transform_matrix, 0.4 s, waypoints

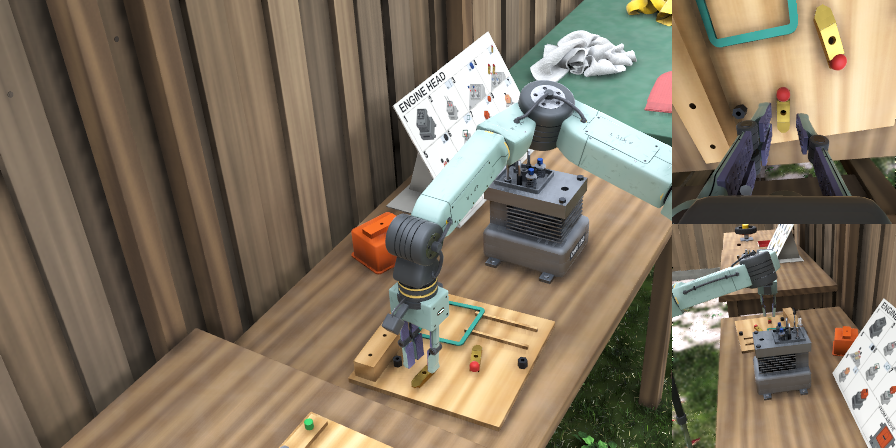R 469 449 60, 0 0 -100, -95 -30 0, 28. Base. Camera -441 1065 1088, 73 -39 -56, -53 -84 -11
matrix: 0.300 -0.954 -0.002 0.469 -0.954 -0.300 0.002 0.449 -0.003 0.001 -1.000 0.060; gripper: 0.028
base: 0.000 0.000 0.000

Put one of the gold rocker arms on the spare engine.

matrix: 0.309 -0.951 -0.002 0.471 -0.951 -0.309 0.000 0.449 -0.001 0.002 -1.000 0.032
